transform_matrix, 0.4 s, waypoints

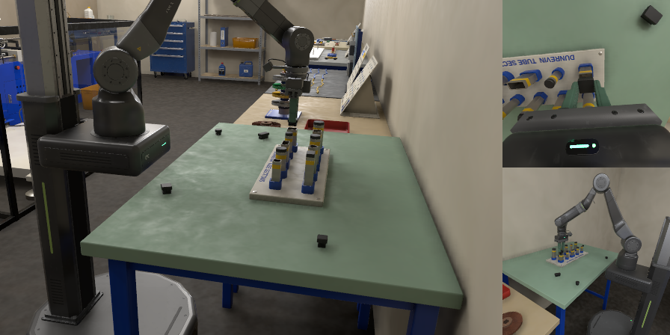R 551 156 123, 0 0 -100, 2 100 0, 29. Base. Camera 664 -1194 431, -16 93 -33, 98 18 3
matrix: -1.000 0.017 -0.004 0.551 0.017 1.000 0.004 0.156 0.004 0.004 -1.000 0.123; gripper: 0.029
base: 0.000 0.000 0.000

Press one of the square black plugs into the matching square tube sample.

matrix: -1.000 0.017 -0.004 0.551 0.017 1.000 0.004 0.155 0.004 0.003 -1.000 0.110; gripper: 0.000
base: 0.000 0.001 0.000
